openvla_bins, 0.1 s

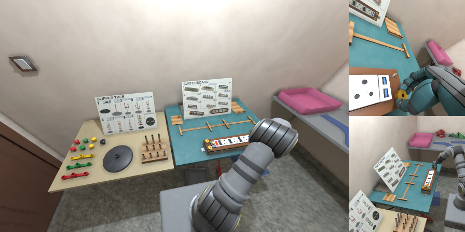R 532 149 749, -1 72 70, 64 -53 55, 17, tips 12 24 104, 21 52 105, 5 54 105. Base. Head -10 44. Camera 696, 0 -72 -69

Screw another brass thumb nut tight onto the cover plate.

128 128 128 129 127 126 5 127 126 129 128 128 128 128 130 128 128 128 128 128 128
